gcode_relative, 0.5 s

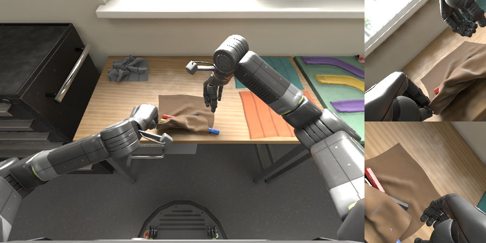R 487 -108 868, -42 -9 -91, 89 18 -42, 29, tips 15 25 125, 21 69 125, 4 69 126, -12 70 122, -27 72 109. L 424 101 844, 26 -4 -97, -95 17 -26, 0, tips 13 -41 125, 20 -52 126, 3 -48 126, -13 -47 122, -27 -49 109. Base. Head 0 52. Camera 100 0 1338, 56 0 -83, 0 -100 0

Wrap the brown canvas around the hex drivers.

T1 G91 G1 X-1.8 Y35.8 Z-22.2 A0.3 B0.0 C2.5 S29.5
T2 G91 G1 X0.0 Y0.4 Z-0.1
